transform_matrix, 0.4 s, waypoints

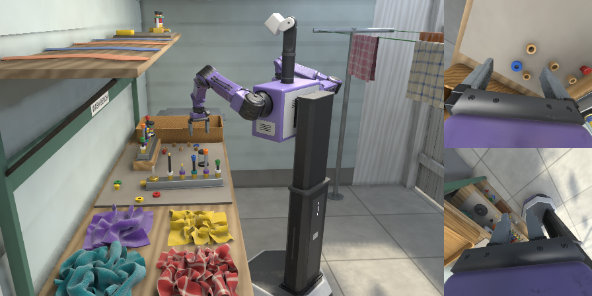R 383 -430 272, 0 0 -100, -95 -32 0, 33. L 589 78 113, 0 0 -100, 33 94 0, 94. Base. Camera -924 1494 749, 64 -69 -33, -73 -68 0
right matrix: 0.318 -0.948 -0.002 0.383 -0.948 -0.318 0.000 -0.430 -0.001 0.001 -1.000 0.272; gripper: 0.033
left matrix: -0.945 0.327 0.001 0.589 0.327 0.945 0.002 0.078 0.000 0.002 -1.000 0.113; gripper: 0.094
base: 0.000 0.000 0.000

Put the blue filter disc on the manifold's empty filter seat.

right matrix: 0.319 -0.948 0.005 0.382 -0.948 -0.319 -0.003 -0.431 0.004 -0.004 -1.000 0.272
left matrix: -0.976 0.220 0.002 0.596 0.220 0.976 -0.004 0.076 -0.003 -0.003 -1.000 0.105
base: 0.000 0.000 -0.001
